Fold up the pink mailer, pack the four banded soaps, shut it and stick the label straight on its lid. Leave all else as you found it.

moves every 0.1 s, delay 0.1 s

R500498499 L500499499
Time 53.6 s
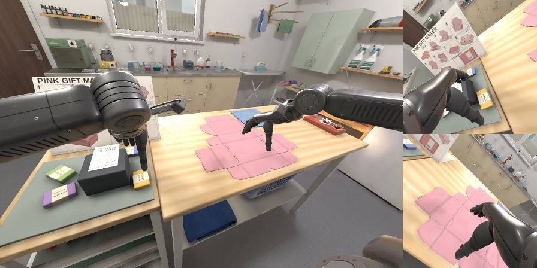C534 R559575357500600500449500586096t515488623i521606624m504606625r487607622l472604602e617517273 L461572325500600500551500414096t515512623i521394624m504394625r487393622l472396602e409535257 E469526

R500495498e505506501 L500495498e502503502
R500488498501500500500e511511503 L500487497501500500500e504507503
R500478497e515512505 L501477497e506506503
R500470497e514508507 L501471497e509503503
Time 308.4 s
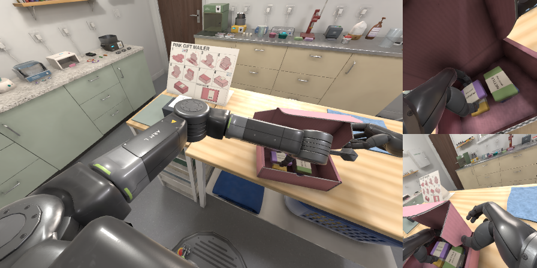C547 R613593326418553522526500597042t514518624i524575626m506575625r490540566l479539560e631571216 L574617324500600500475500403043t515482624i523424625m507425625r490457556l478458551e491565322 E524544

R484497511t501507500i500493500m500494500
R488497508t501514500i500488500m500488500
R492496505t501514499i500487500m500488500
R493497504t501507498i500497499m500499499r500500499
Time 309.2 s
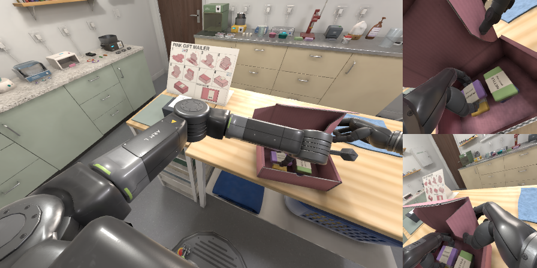C547 R606592331418553521524500597026t514526623i523568625m506567624r490540565l479539559e630572220 L574617324500600500475500403043t515482624i523424625m507425625r490457556l478458551e491565321 E524544

Rt502509498m499495498l500501498
Rt501508498i500494499m499496499r499501498l500501498
Rt501509498i500494499m500496499
Rt501509498i500494499m500495499r500501498
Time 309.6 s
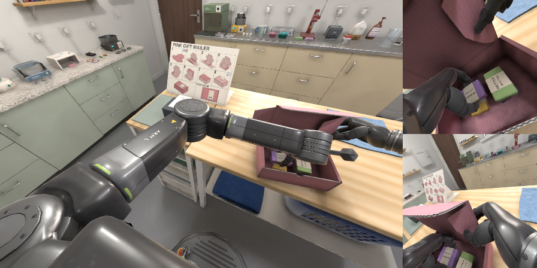C547 R605592332418553521524500597010t515535623i523560624m506560623r490540562l479540556e630572221 L574617324500600500475500403043t516482624i523424625m507425625r490457556l478458551e491565321 E524544

R499498499t501510497i499493498m500494498l500500499
Rt501510497i499492498m500494498
Rt501511496i499492497m500493497r500501499l500500499
Rt501512495i499492497
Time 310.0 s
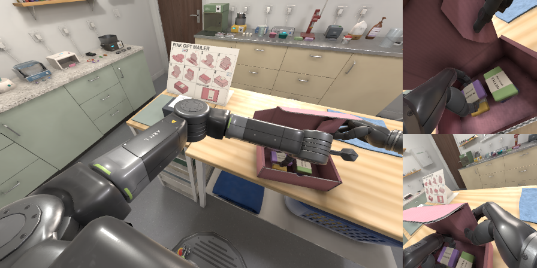C547 R605591332418553521524500597004t515538622i523557624m506557623r490541560l478540554e630572221 L574617324500600500475500403043t516482624i523424625m507425625r490457556l478458551e491565321 E524544

Rt501514495i498491497m499492497r499501499
Rt501515494l500501499
Rt501516494i498490497m499492497r500500499
Rt502518493i499489496m500491496r500500499
Rt502519492m500490495r500500498l501500499
Rt502518493m500490496r500501498l501500498 L498503499i500507499m499512496
Rt501515494i498491496m499492496 L498500499
Rt500513495i498492497m499493497 L498499499t501490498i500503499m500506498
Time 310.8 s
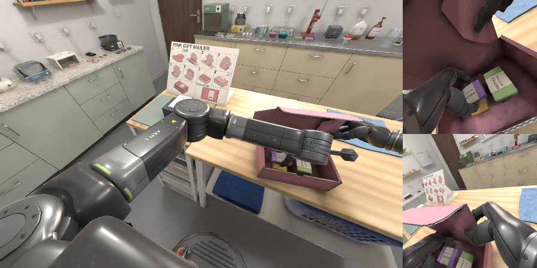C547 R605591332418553521524500597002t515538623i524555624m507555623r490542557l478541552e630572221 L574617324500600500475500403043t516482624i523424625m507425625r490457556l478458551e491565321 E524544

Rt500509497i498495498m499495498r500501499l500501499 Lt499500500i499500500m501500500
Rt499505499i499497499m499497499 Lt500501500i500499500m500499500
Lt500501500i500498500m500498500
Rt499505499 Lt500502500i500498500m500498500
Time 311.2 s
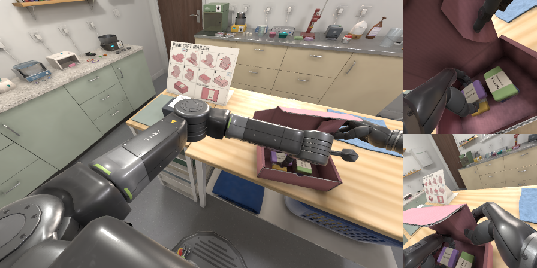C547 R605591331418553521524500597004t514537623i523556625m506556624r490543556l478542551e630571220 L574617323500600500475500403046t516484625i523423625m507424625r490457556l478458551e491564321 E524544

Rt500504499i500497499 Lt500502500i500497500m500497500
Rm500497498 Lt499509500i500492500m500490500r500501504l500501503
Rt499503499m500498499 Lt499513500i500492500m500486500
Ri500498500 Lt499513499m500485500r500502507l501502506
Rr500499500l500499501 Lt499509499i501498500m499488500r500501504l500501503
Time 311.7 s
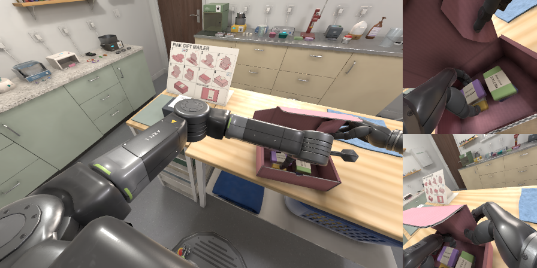C547 R605591331418553521524500597004t514537624i524556625m506556624r490544556l478542551e630571220 L574617323500600500475500403064t515493625i523414625m507414625r490458559l478459553e491564321 E524544

Ri499498499 Lt500501500l500500503
Rt500504499i499496499m500497499r500499501 Lt500497501r500500502l500500502
Rt500503499i499497499 Lt500496501m500499500
Lt500497500m500501500r500500502
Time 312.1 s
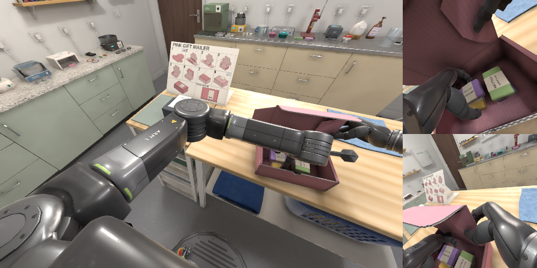C547 R605591331418553521524500597004t514537624i523556625m506556624r490542557l478541551e630571220 L574617323500600500475500403071t515496624i524413625m506407625r490459563l478460557e491564321 E524544

Rt500504499 Lr500500502l500500501
Ri500497499 Lm500502500
Rt500504499 Lm500502500
Rt500503499m500498499l501500501 Lm500503500l501501501
Rr500500501
Ri499498499 Lm500503500
Rr500500502l500499501 L498499500
hold
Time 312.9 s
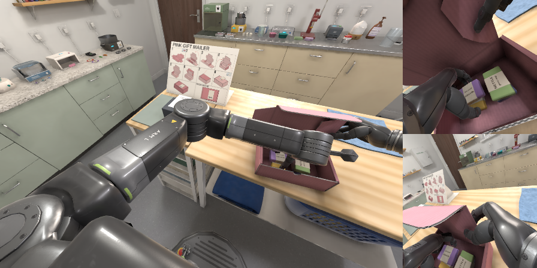C547 R605591331418553521524500597004t515536624i524556625m506555624r490542558l479541552e630571220 L574617323500600500475500403067t515494624i524413625m506412625r490459565l479461559e491564321 E524544

Ri500497499
Rt499505499r500500499
Rl501501499
Rt499504499i499498499l500501499 L498495499
Rt500501500i500499500m500499500r500500501l500501500 L498476499
R500499498t500499500i499500500m500499500l500499501 L497456499500500499500t500497500i500503500m500503500
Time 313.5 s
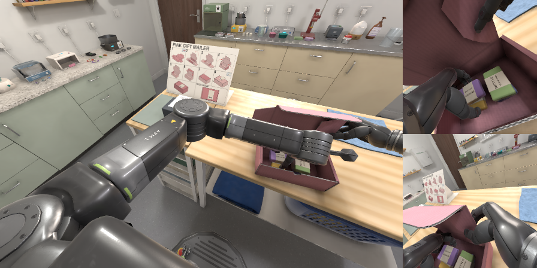C547 R605591331418553521524500597004t514537624i524556625m506556624r490542558l479541552e630571220 L574617323500600500475500403066t515494624i524413625m506412625r490459565l479461559e491564321 E524544

R508499493i500501500m500501500 L489446499499500495500t500491500i500508500m500508500e487475510
R518499487t500498500i500501500m500502500 L477452498497500491500t500498500i500503500m500505500
R531499484t500498499i500502499m500502499 L464464498496500485500t501491500i499504500m500504499l500500499
R536498483t500500499i500499499m500501499e502497493 L457476497495500481500t500499500i500502500m500502500l500499500
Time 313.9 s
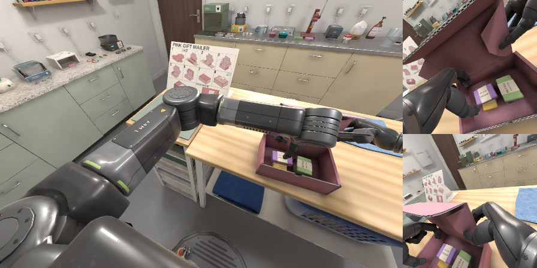C547 R609591329418553521524500597011t515533625i524559626m506558624r490542559l478540553e630571219 L569598323508600498475500403056t515489624i524418625m506418625r490459565l479461559e486557325 E524544

R534496470t500502499e504493479 L453483497495500479500t500496500i500505500m500505500l500500501
R524493456500499499500 L454485497494500479500t500496500i500505500l500500501
R512493452501495496500i499497499 L456487499494500480500t500496500i500504500m500504500
R501493461503490491500i499498499 L460489503494500480500t500492499i500504499m500504499l500500499e433517502
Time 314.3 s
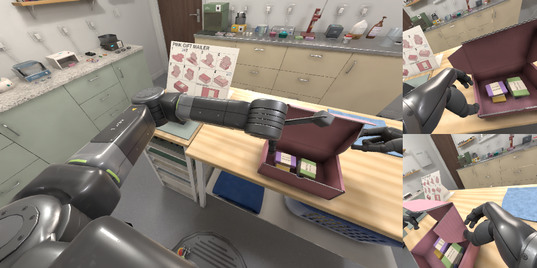C547 R621590316418554520524500597010t515534624i524559625m506558623r490542559l478540553e631569210 L554592321534594492476500403046t515484624i524423625m506423625r490459566l479461560e463561332 E524544

R492497476504486487500i500501500m500501501r500500502l500500502 L467493516494500479500t501481496i499510498m500510497r500500497l500500497e433518496
R487499486504484486500t500499501i500503501m500502502r500499504l501499503 L475498528494500479500t500498500i500502500m500501500r500501500l501500500
R485499491504483486500r500499504l501498503 L481501536494500479500t500505501i500497501m500498501l500500501
R485499491505483485500i500502501r500498503l501499503 L483501538495500479500r500500502
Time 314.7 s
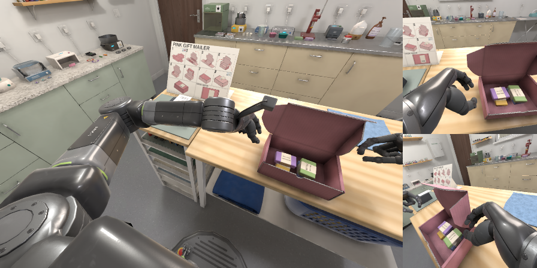C547 R619590307425566510506492600011t515533624i523559625m506559625r490542562l479539556e632567204 L544589328557581485476500403029t516473623i523429625m506429624r491460564l479461559e438568331 E524544

R485498491505484485500m500501500r500499503 L483501538495500479500
R485499490505484485500 L484501538495500480500m500499500
R484499490504484485500l500500501 L488502544496500482500e473507486
R485499490504484485500l500500501 L495503552497499486500e488502494
